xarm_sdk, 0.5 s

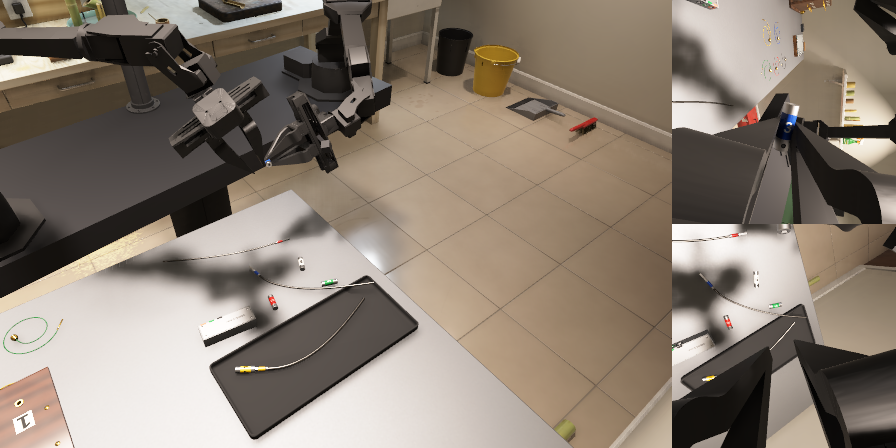R 497 -120 252, 34 33 -88, 21 89 41, 17. L 434 -44 195, -21 -94 -27, -39 -18 90, 9. Camera 1002 -445 659, -53 52 -67, 70 72 1
right.set_servo_cartesian([497.1, -119.9, 251.7, 155.0, 13.4, 160.2])
right.set_gripper_position(219)
left.set_servo_cartesian([433.9, -44.2, 194.8, 106.9, -18.9, -18.0])
left.set_gripper_position(115)

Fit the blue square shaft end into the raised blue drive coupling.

right.set_servo_cartesian([497.5, -121.9, 176.7, 168.3, 8.9, 170.9])
left.set_servo_cartesian([416.1, -39.6, 210.0, 105.8, -20.0, -7.6])
left.set_gripper_position(58)
